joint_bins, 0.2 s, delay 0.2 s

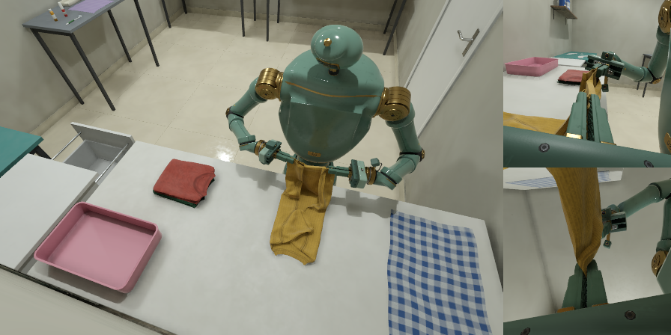R joints -7 39 -9 140 122 -51 -62, 323 -79 174, 22 98 4, -96 22 -16, 3. L joints -2 34 -7 136 126 -64 -56, 327 78 171, 12 -99 3, -98 -13 -16, 4. Torso joints 262. Base. Camera 1000 4 964, -59 -22 -78, -32 95 -3

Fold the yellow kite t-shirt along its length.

112 122 129 124 133 121 109 0 111 124 130 125 131 123 110 0 128 128 128 128
